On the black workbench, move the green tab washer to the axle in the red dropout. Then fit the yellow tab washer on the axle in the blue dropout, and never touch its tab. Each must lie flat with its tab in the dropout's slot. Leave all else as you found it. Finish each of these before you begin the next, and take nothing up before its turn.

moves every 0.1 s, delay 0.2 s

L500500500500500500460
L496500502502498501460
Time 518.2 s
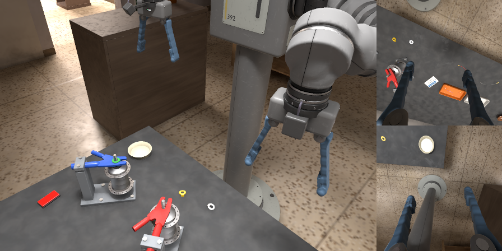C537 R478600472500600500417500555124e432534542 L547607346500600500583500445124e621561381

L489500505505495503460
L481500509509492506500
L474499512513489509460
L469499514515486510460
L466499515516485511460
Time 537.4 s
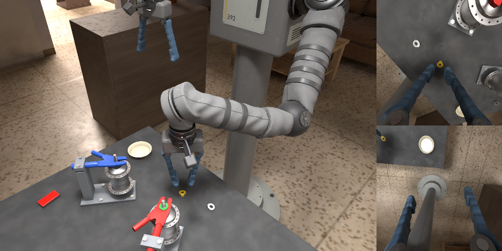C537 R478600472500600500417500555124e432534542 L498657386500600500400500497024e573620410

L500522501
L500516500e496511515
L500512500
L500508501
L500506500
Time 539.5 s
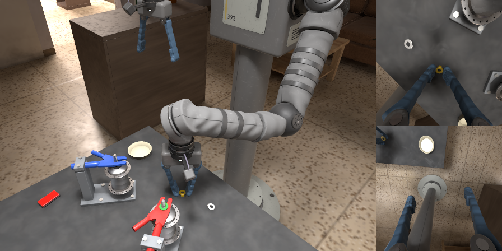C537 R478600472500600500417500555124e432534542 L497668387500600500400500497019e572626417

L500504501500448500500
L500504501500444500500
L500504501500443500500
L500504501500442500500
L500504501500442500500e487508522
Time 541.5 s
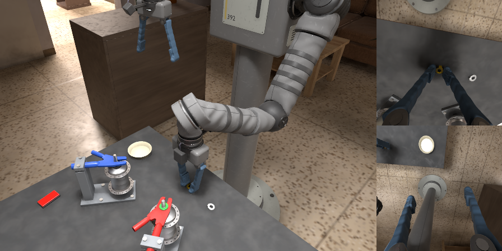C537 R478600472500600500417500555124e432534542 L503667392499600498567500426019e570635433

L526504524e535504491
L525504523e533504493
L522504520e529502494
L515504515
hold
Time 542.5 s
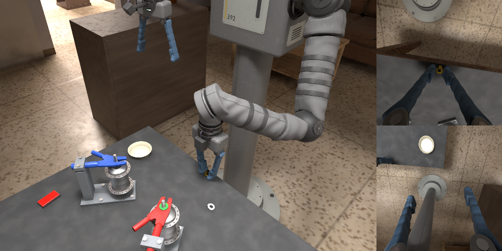C537 R478600472500600500417500555124e432534542 L516668404500600500567500426019e591636423

hold
L502504501500500500500
L503504499
L503502499
L503499499
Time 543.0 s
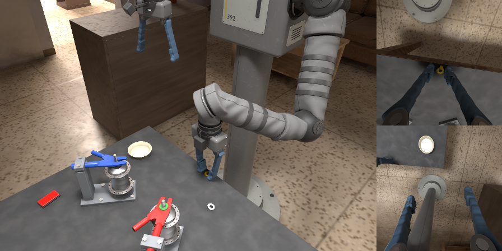C537 R477600472500600500417500555124e432534542 L516667405500600500567500425027e591636423

L503494499
L501488499
L499479499
L499473500500503500486
L500477500500520500500e506474467
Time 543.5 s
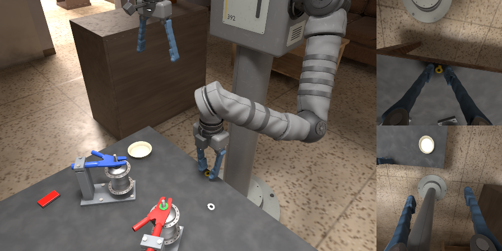C537 R478600472500600500416500555124e432534542 L517665405500600500567500426028e592634421

L501486500501541500500e507477473
L501494500501559500500
L500498500501567500500
L500499500500569500500e503493492
L500500500500569500500e501497497
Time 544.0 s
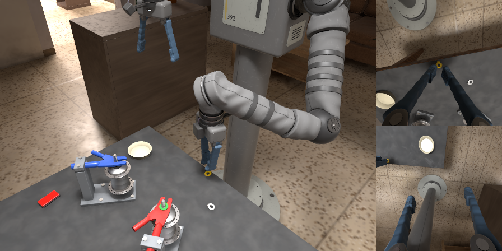C537 R478600472500600500417500555124e432534542 L517658405500600500527500404014e594625409

L500500500500570500500e500500500
L500500500500570500500e500501501
L500500500500570500500e500501501
L500500500500570500500e500500500
L500500500500570500500e500500500
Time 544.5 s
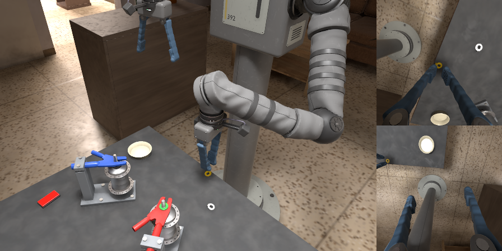C537 R478600472500600500417500555124e432534542 L517658404500600500434500425014e595623407

L500500500500570500500e500500500
L500500500500570500500e501498498
L500500500499568500500e501498498
L499500499496551502500e503503502
L498499498492531504500e505510509
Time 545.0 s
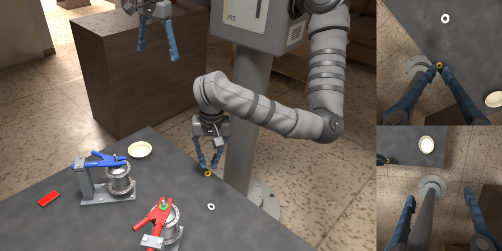C537 R478600472500600500417500555124e432534542 L517658405500600500401500514014e595623407

L497498497487515507500e510515515
L496497496483507510500
L496496495481505512500
L495496494480504513500
L495496494479504513500
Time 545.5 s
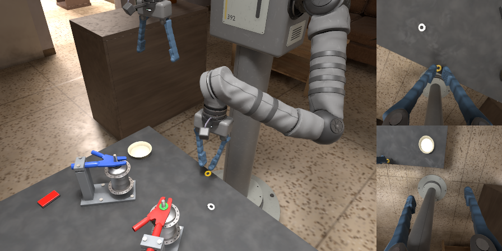C537 R478600472500600500417500555124e432534542 L516658404490599486414499550014e597627410

L495496494479504513500
L495495495479505513500e525520529
L495495495479505513500e528518531
L495495495479505513500
L496495496479505513500
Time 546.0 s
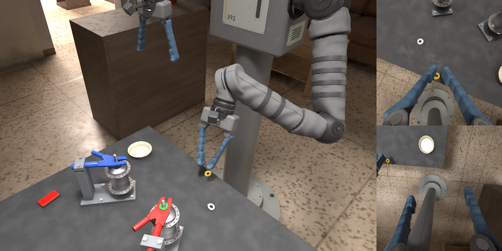C537 R478600472500600500417500555124e432534542 L514656401471587461417498556014e606636421

L496495496479504514500
L497496497480504515500
L497498498481504516500
L498499499481505516500
L498500500481505517500
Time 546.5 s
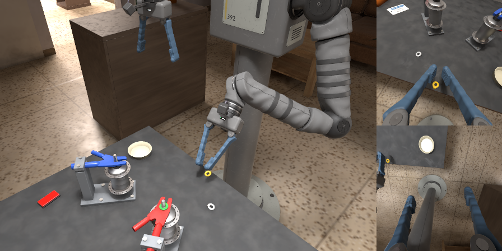C537 R478600472500600500417500555124e432534542 L512654399453565441421499561014e619642434

L498500500481506517500
L498501501481506517500
L499501501482506517500e528496522
L499501501482506517500e521498524
L499500501482505517500e515500525
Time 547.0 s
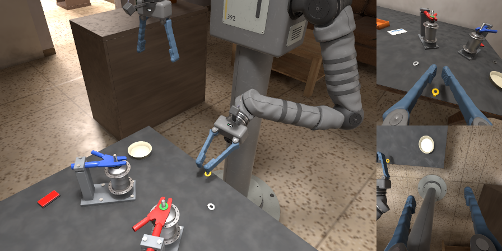C537 R478600472500600500417500555124e432534542 L511654398437535431426498567014e634642445

L499501502482505516500
L499501502482505516500
L499502503484505513500
L499502503487505511500
hold
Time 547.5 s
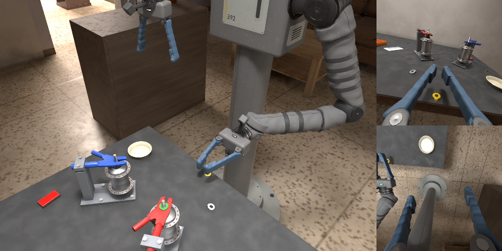C537 R478600472500600500417500555124e432534542 L511654398428502430430499572014e640642455

L499499501496502504500
hold
hold
hold
hold
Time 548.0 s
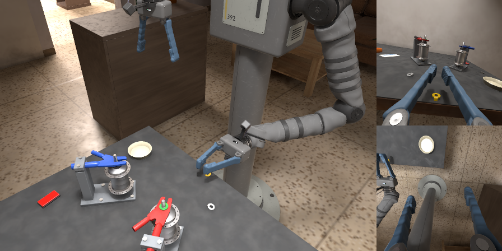C537 R478600472500600500417500555124e432534542 L511655399426490434433500574014e640642454

L500507502500503500500
L501515504500505500500
L501520504500505500500
L501521502
L500519501
L500516501
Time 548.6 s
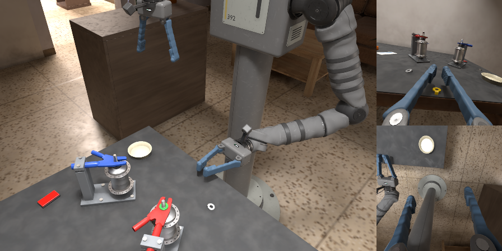C537 R478600472500600500417500555124e432534542 L511659400423490437437500577014e640641451

L500510500
hold
L500502500
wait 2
L500502500500500500493
L500502500500500500493
L500502500500500500493
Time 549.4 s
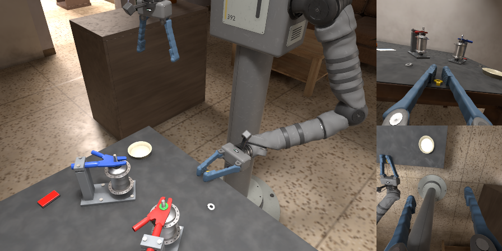C537 R478600472500600500417500555124e432534542 L511664400423489437437500578014e639641450

L500502500500500500490
hold
hold
L500502500501500499500
hold
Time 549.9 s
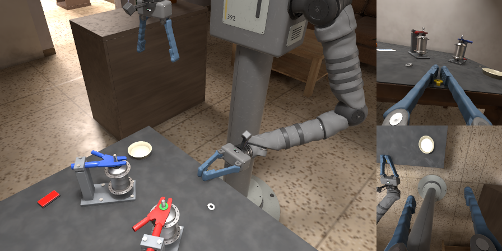C537 R478600472500600500417500555124e432534542 L511664400423489437437500578005e639641449

hold
hold
L500501500
L500497500
L500492500
L500484500
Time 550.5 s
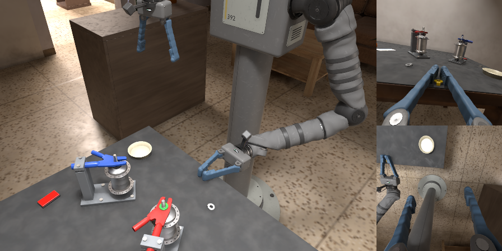C537 R478600472500600500417500555124e432534542 L511664400423489437437500578004e639641450

L500480500
L500483500
hold
hold
hold
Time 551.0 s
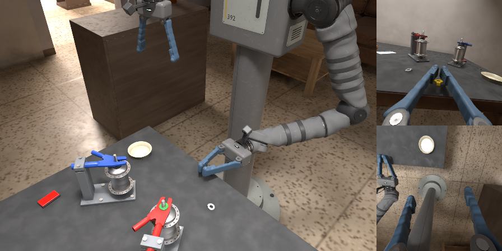C537 R478600472500600500417500555124e432534542 L511658400423490437437500578004e641641450

hold
L495488499499502501500
L490474498499504502500
L483457496499506503500
L479447495499507504500
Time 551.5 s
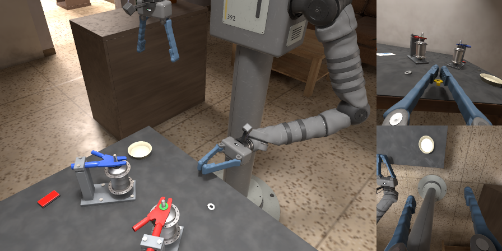C537 R478600472500600500417500555124e432534542 L510656400422489438438500578004e641641450

L476439494498508504500
L475437494498509505500
L473438494497509505500
L471442494498509505500
L464452492498510505500
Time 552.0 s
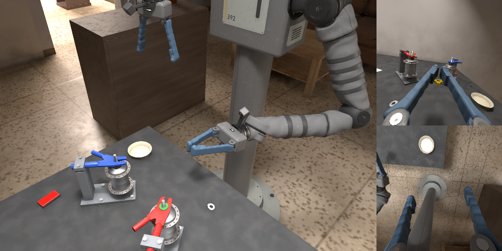C537 R478600472500600500417500555124e432534542 L501633398417484447446498584004e639639443

L456464490498512505500
L447478488497514505500
L440488487497515505500
L435496487497515505500
L433500486497515505500
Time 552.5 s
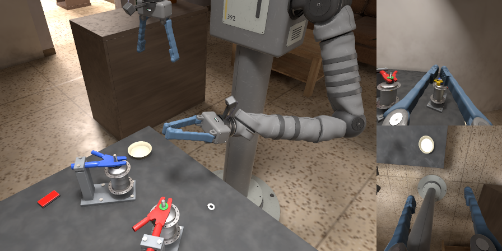C537 R478600472500600500417500555124e432533542 L484617394411475461460498592004e627638430

L433501485497515505500
L436501485497515505500
L445500487498514504500
L457500490498511503500
L474500494499507501500
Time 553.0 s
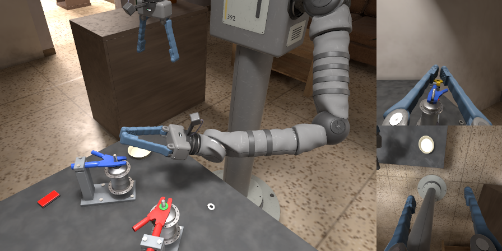C537 R478600472500600500417500555124e432533542 L460616390408467479478499597004e602628411

L487500497
hold
hold
hold
hold
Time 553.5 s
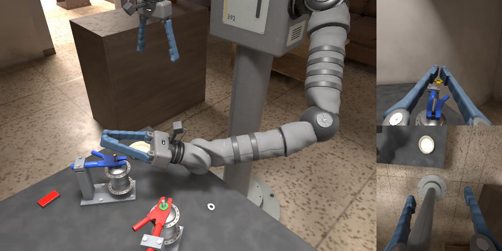C537 R478600472500600500417500555124e432534542 L448616387407464488488500599004e589619404

L500510500
L499519500500499500500
L499524500
L499522500
L500516499
L500510500
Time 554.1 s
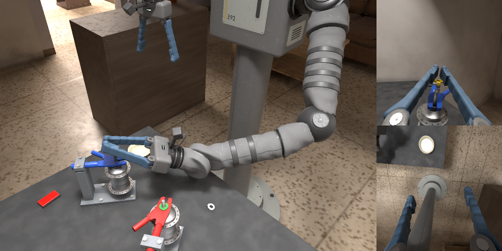C537 R478600472500600500417500555124e432534542 L448621387408464488487500599004e588620405

L500507500
L500505500
L500504500
L500503500
L500504500
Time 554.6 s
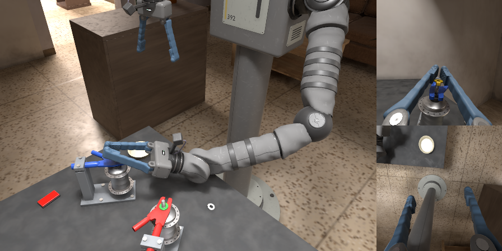C537 R478600472500600500417500555124e432534542 L448625387408464488487500599004e586621406

hold
L500504501
hold
hold
hold
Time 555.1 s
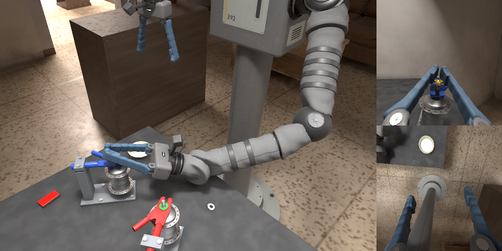C537 R478600472500600500417500555124e432534542 L448627387408464488487500599004e586621406

hold
L500502501
L500505501
L500507501
L500508501
L500507501
L500506501
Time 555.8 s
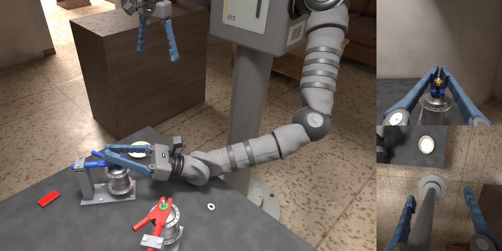C537 R478600472500600500417500555124e432534542 L448628387407464488487500599004e585621407

hold
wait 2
L500502501500500500510
L500502501500500500508
hold
hold
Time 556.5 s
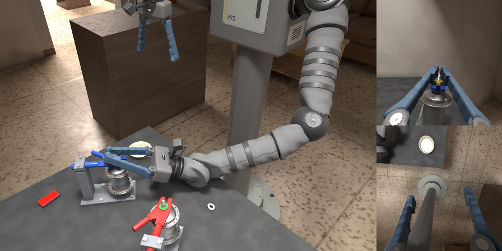C537 R478600472500600500417500555124e432534542 L448629387408464488487500599004e585622407

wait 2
L501500499
L501496499
L501489499
L500478499
L503470500
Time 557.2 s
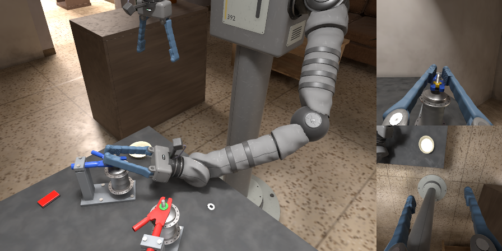C537 R478600472500600500417500555124e432534542 L448629387407464488487500599014e585622407

L510464501
L522466503
L532471505
L532480505
L522488504
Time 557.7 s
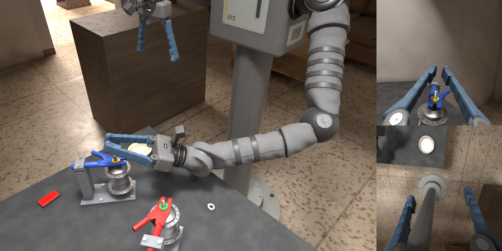C537 R478600472500600500417500555124e432534542 L451618387407464487487500599014e592621405

hold
hold
hold
hold
hold
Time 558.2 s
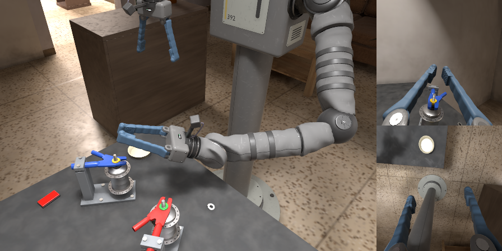C537 R478600472500600500417500555124e432534542 L459613389407464488487500599014e601620403

hold
hold
hold
hold
hold
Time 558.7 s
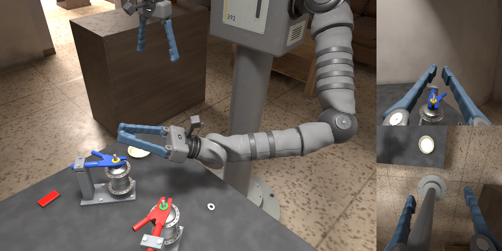C537 R478600472500600500417500555124e432534542 L459613389407464488487500599014e601620403

hold
hold
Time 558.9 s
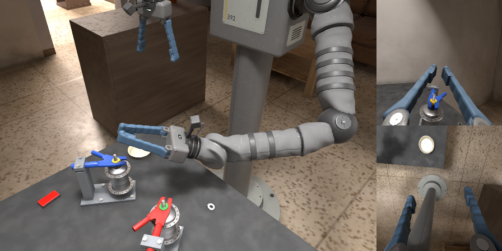C537 R478600472500600500417500555124e432534542 L459613389407464488487500599014e601620403

hold
hold
hold
hold
hold
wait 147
done
